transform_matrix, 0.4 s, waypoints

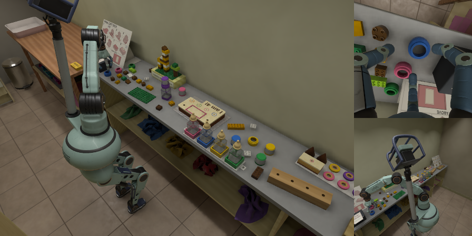R 293 509 76, -1 -1 -100, 22 98 -1, 74, tips 0 -45 146, 39 23 147, -39 22 147. Base. Camera -323 -1113 1001, 46 58 -67, 76 -65 -5
matrix: -0.976 0.217 -0.006 0.293 0.217 0.976 -0.005 0.509 0.005 -0.007 -1.000 0.076; gripper: 0.074; thumb: 0.000 -0.045 0.146; index: 0.039 0.023 0.147; middle: -0.039 0.022 0.147
base: 0.000 0.000 0.000

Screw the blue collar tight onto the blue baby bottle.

matrix: -0.984 0.177 0.002 0.293 0.177 0.984 0.003 0.525 -0.002 0.004 -1.000 0.053; middle: -0.039 0.023 0.146
